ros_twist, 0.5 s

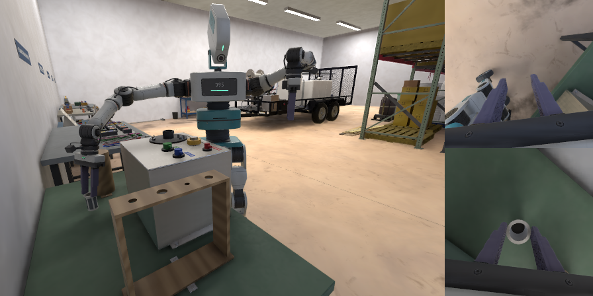R 516 -603 102, 18 -10 -98, -50 -86 0, 46. L 462 290 388, 0 0 -100, 95 -33 0, 47. Base. Camera 1362 -122 522, -95 10 -28, 11 99 -2

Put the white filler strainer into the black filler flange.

right_twist: {linear: {x: -0.005, y: 0.045, z: 0.206}, angular: {x: 0.00, y: 0.00, z: 0.00}}
right_gripper: {position: 0.044}
left_twist: {linear: {x: 0.000, y: 0.000, z: 0.000}, angular: {x: 0.00, y: 0.00, z: 0.00}}
left_gripper: {position: 0.047}
cmd_vel: {linear: {x: 0.000, y: 0.000}, angular: {z: 0.000}}
